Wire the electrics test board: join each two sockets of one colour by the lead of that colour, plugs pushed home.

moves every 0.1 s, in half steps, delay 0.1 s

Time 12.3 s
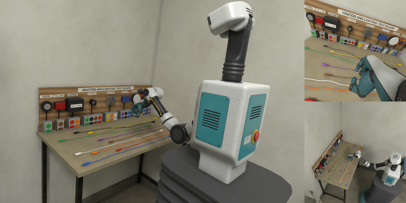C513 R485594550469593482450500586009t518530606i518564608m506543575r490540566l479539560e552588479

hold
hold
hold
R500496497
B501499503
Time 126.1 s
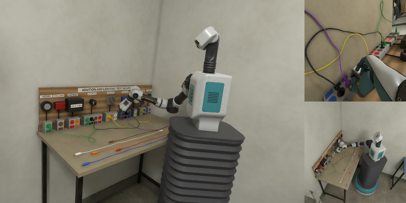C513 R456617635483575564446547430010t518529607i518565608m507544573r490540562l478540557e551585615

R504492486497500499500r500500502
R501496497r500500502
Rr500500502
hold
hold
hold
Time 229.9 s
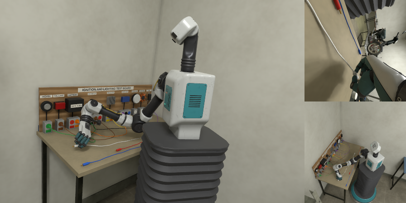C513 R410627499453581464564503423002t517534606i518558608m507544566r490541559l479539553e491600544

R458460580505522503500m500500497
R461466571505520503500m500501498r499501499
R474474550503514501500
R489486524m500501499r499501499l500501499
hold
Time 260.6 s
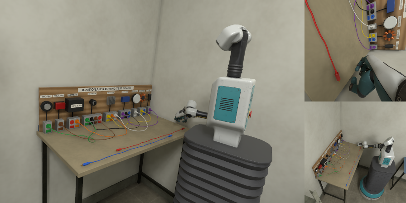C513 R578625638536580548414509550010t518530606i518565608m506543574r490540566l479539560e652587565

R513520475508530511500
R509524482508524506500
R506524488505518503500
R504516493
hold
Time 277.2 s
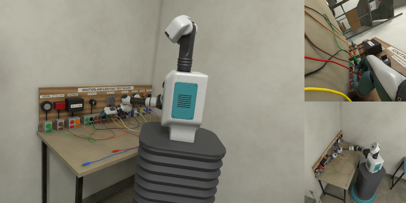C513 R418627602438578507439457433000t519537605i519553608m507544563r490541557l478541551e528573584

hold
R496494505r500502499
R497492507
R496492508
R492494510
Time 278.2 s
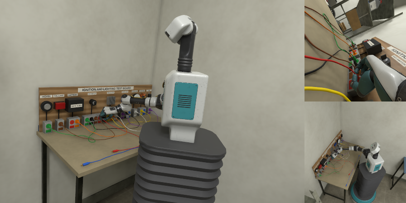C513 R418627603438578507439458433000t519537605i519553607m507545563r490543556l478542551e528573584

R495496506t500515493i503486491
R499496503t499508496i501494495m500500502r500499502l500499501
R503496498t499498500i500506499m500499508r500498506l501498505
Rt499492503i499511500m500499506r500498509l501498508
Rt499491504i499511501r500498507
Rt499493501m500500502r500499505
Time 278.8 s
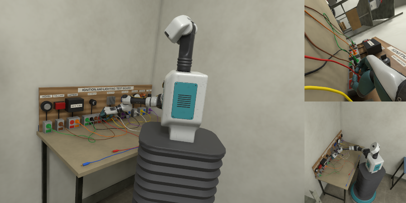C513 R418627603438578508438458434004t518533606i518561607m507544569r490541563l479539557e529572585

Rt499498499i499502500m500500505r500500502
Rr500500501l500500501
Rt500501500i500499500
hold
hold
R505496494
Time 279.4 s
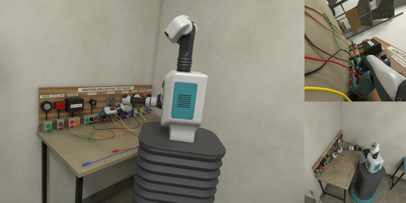C513 R418627603438578507438458434010t517530607i518565608m507543574r490540566l479539560e529572584

R508494490t500504500i500495500
R506494491
Ri501495500
Rt500502500i501495500
Rt500502500i501495500
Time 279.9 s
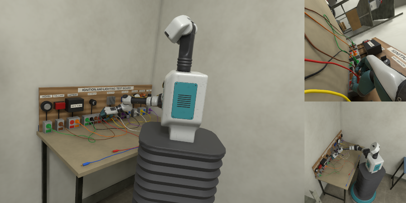C513 R419626602438578508438458434003t517533607i518559608m507543574r490540566l479539560e531572585

R501496497t500502500i500495500
Rt500503500i500495500
Rt500503500i500496500
Rt500499500i501495499
Rt500502498i501496498
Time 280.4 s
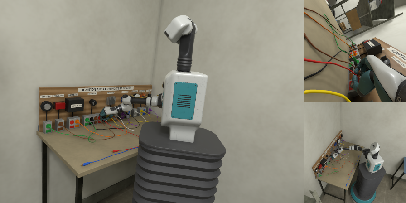C513 R419626602438578507438458434000t517536607i519553609m507543574r490540566l479539560e531572585

Rt501509495i502491494m500500497r500500497l500500498
Rt502515491i503487490
Rt502516491i503486490m500500497r500500497l501500497
Rt502516491i503486490m500500497r500500497
Rm500500497r500500497l501501498
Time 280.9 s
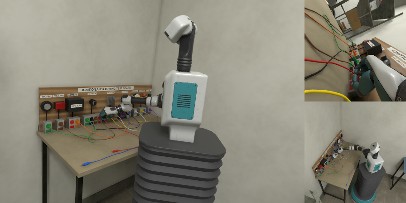C513 R419626602438578507438458434000t518537606i519551608m507544571r490540563l479539557e531572585

Ri503486490m500500497r500500497l501500498
Rt501512494i502489493m500500497r500500497l500500498
R502498499t500508496i501492495m500500497l500500498
R500498500m500500497r500501497l500500498
R495498503m500500497l500501498
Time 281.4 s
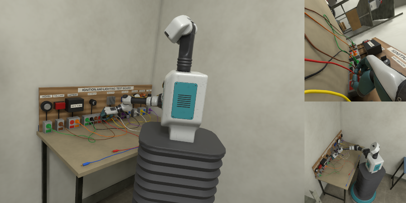C513 R419626602438578507438458434000t518538606i520551608m507544566r490540559l479540554e531572585

R493496505t500508496l500501498
R491494508t500510495i498491494m500501498r499501499
R489494512t500511494i499490493l500501499
R486494515t500513493i499488492r500501499
R484494519t501514492i501486491r500502499
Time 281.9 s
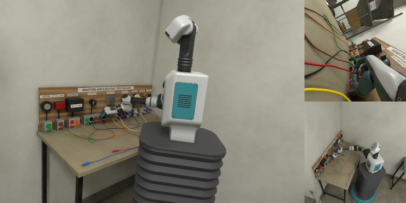C513 R418626602438578507439457434000t518538605i520551607m507545563r490541557l478541551e529573584

R481496522t502516491i503485490
R480494521t502517491i503484490
R482492520
Ri503485490
hold
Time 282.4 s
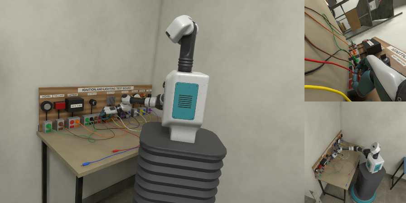C513 R418626603438579506439457433000t519538605i520551606m507545563r490543556l478542551e526574583

hold
R481494518
R480494516
R480494516
hold
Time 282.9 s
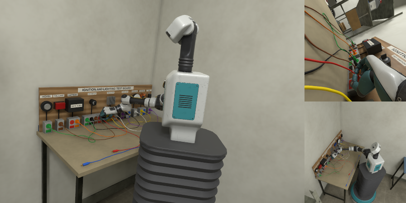C513 R417627603438578506439457433000t520538604i520551606m507545563r490543556l478542551e526575583

hold
hold
R480492516
R478490520
R476490521
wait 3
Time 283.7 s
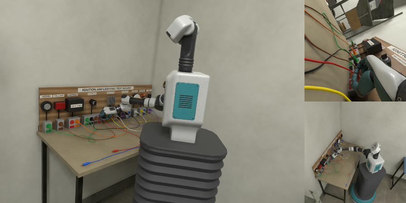C513 R417627603438578506439457433000t521538604i520550605m507545563r490543556l478542551e525575582

R479488522
R477488523
R475486524
R473486528
hold
R496502501500500500500
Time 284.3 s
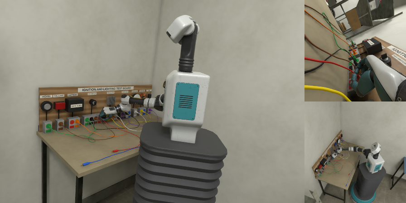C513 R416627604438578506439457433000t524537604i520551605m507545563r490543556l478542551e524575582

hold
hold
Ri503485491
hold
R497492502t498514492i503486492
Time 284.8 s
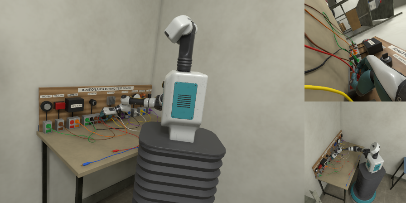C513 R416628603438578506439457433000t523539605i520550606m507545563r490543556l478542551e526575583

R501490502502502499500t497510495i502491495m500500502r500499502l500499501
R507486500503502498500t496500499i500503500m500500504r500497504l501499504
R509488499t495492501i498512501m499499510r500498508l501498507
Rt495491501i498513501m499499506r500499505l500499504
Rt496491502i498512501m500500503
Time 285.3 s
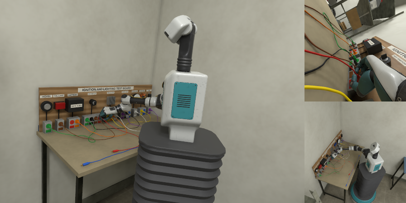C513 R418627603439579507438458434001t519535606i519558607m506544570r490540562l479540556e528573584

Rt498496501i499504501m500500502r500500502l500500502
Rt500499500
Rt501501499m500500503r500500502
R502496499r500500502
Rl501499501
R501496497501502502500
R502494496
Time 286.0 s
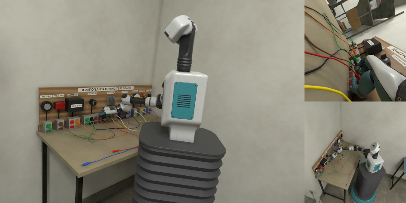C513 R418626603439579507438458433010t518529606i517565608m506544574r490540566l479539559e529573584

R503494498500500500500
hold
hold
hold
R518484480503494501500
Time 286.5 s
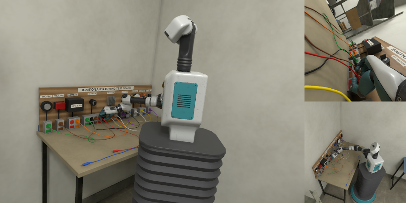C513 R418626603439579508438458434010t518530606i517565608m506544574r490540566l479539560e529572585

R536472461504488499500
R547470441505476497500
R547478427505468494500
R542486420505464494500
R537490419505462494500
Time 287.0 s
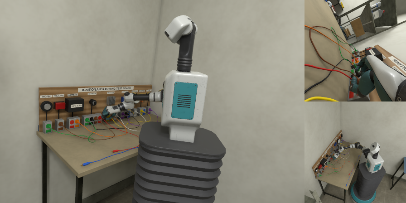C513 R427622591440580500450463422010t518530606i517565608m506544574r490540566l479539560e537559591

R532494420504462495500
R532496420507462495500
R534496416508462497500
R536496415509462499500
R538500411509462499500
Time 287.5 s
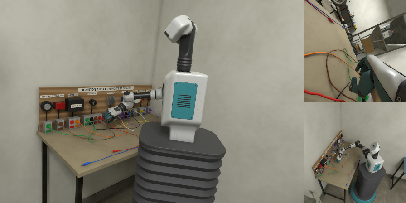C513 R436621570445583486477469408010t518530606i517565608m506544574r490540566l479539560e538557592

R537500409510462500500
R539500405511464502500
R541500404513464505500
R543502400515466507500
R543502400513466508500
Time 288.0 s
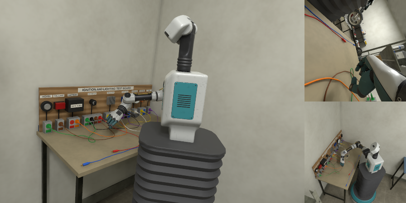C513 R446622546449583478509479403010t518530606i517565608m506544574r490540566l479539560e540562590

R545502399514466510500
R544504402514466510500
R544508402512466511500
R539512405511466509500
R533516414511468509500
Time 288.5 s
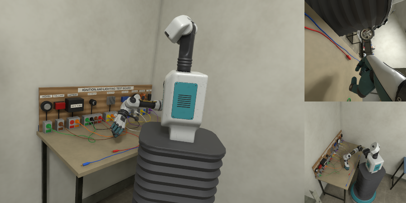C513 R457624521449582472539493408010t518530606i517565608m506544574r490540566l479539560e546586573

R527518426507472507500
R519524443505478504500
R512524460504484502500
R507516478
hold
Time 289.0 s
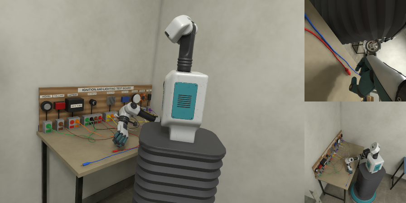C513 R463630506451581467556500417010t518530606i517565608m506544574r490540566l479539560e546605548

hold
hold
hold
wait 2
R496500498
hold
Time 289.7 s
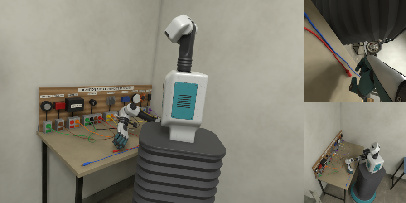C513 R463630506451581467556500417010t518530606i517565608m506544574r490540566l479539560e546605548

hold
hold
R502518496501498502500
R502536496
R501540494500498500500
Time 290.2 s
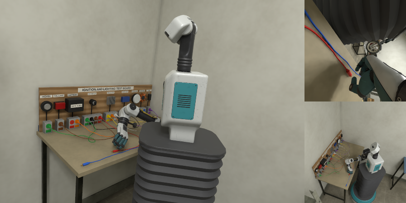C513 R463631506451581467557500418010t518530606i517565608m506544574r490540566l479539560e546605546

R499528496t500504500i501494499
R501516497
R502506496t500504500i501495500
Ri500496500
R502504499i500496501
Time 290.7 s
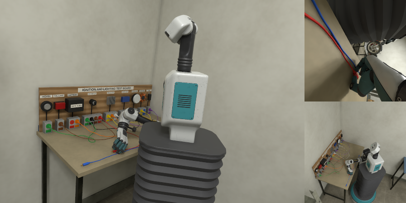C513 R463637504451580466558500418004t517533606i518561607m506544574r490540566l479539560e547607541

Rt500502501i500496501
Rt500499500i500499500
R499504503t501503498i501496498m500500499r500500499l500501499
Rt501507496i501492496m500500497r500500497l500500497
Rt502510495i502490495
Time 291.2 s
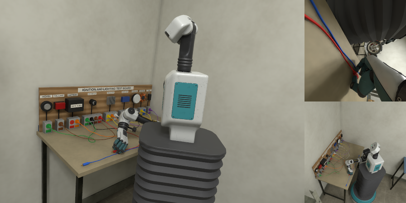C513 R463638504451580466557500418002t517535605i518559607m506544573r490540565l479539559e547607541

Rt501509496m500500497r500500497l501500497
R495496503503502501500m500500497r500500497l501501497
R485476510504508502500m500500497r500500497
R469456519505514504500i502491496m500500497r500500497l500500498
R452446528508524504500t501506497i501494497m500500497r500500497l500500498
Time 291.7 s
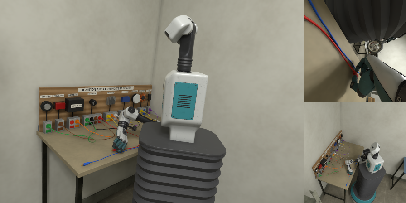C513 R461635506450581469554502416001t518535606i519559607m506544568r490540561l479540555e547607542

R440452536509530503500t500503498i500496498m500500497l500500498
R433458541512534504500m500500497r500501498l500501498
R432466542512536504500
R432474542514536503500m500501498r499501499l500501499
R432480542514536503500t501505498i501495498r499501499l500501499
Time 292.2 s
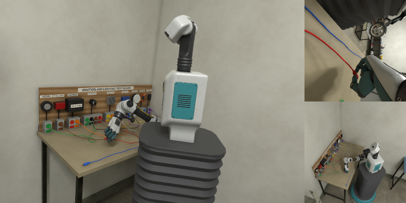C513 R445625517442581491529511405002t518534606i518558607m506544564r490541558l479541552e539605549

R430484543514536503500t501506497i501494497
R430488543514534503500t501507497i502493497r500501499
R432492542514534500500t501509496i502492496r500501499
R432492542514534500500i502491495
R430492543514536500500t501510495i501491495r500501499
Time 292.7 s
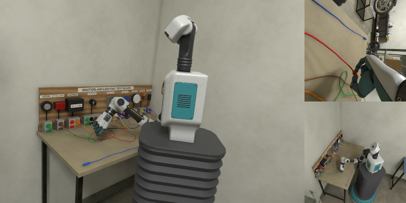C513 R426622531444580521497524403002t518535606i520558608m506545563r490542556l478541551e521608537

R429494544516536499500i501490495
R429494544515536497500
R429494544514534495500
R429494544514534495500
R427496545514536495500
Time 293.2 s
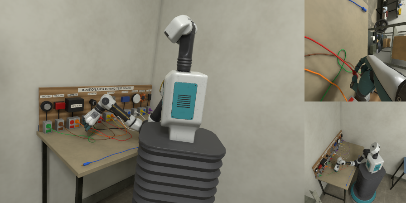C513 R408621544457578546469535412002t518535606i520558608m506545563r490543556l478541551e502605528

R427498545514536495500
R426500548513534494500
R426506548513532494500
R431510545511530495500
R440514539511526495500
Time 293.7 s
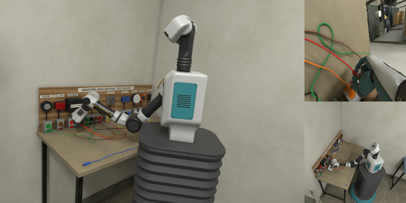C513 R390622557478574564447546429002t518535606i520558608m506545563r490543556l478541551e483594524

R452516533508520494500
R467518523505512497500
R479514515502508499500
R491506508
R498498501t501507497i500494496
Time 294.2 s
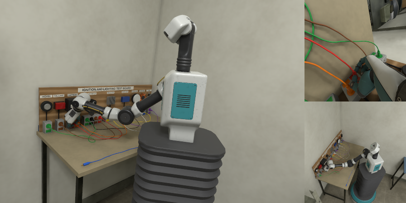C513 R381626564488572568441550437002t518535606i520558608m506545563r490543556l478541551e474585524

Rt501504498i500496497
hold
Ri500495498
hold
hold
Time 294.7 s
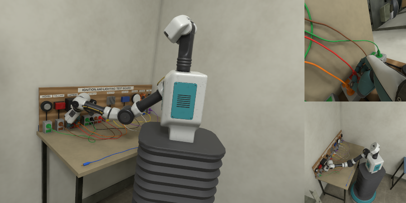C513 R381626564488572568441550437002t518534606i518558608m506545563r490543556l478541551e474585524

R504496499
hold
hold
hold
R498496501
R495496503
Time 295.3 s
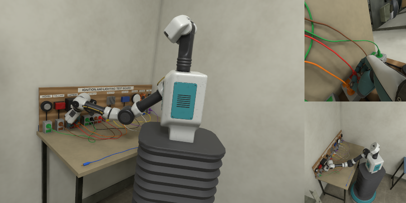C513 R382627564488572568441550437002t518534606i518558608m506545563r490543556l478541551e474585524

R492496506
R493496505
R493494505
R495494506
hold
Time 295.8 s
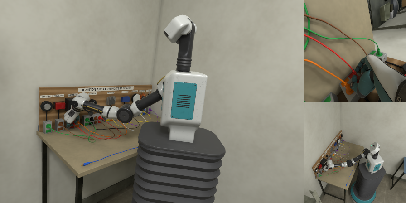C513 R380627565488572568441550437002t519534606i518558608m506545563r490543556l478541551e472583525

hold
R500496500t499506497i501495497
Rt499507497i501494497
Rt499508496i501493496
R500494500504498502500t500512494i502489494r500500501
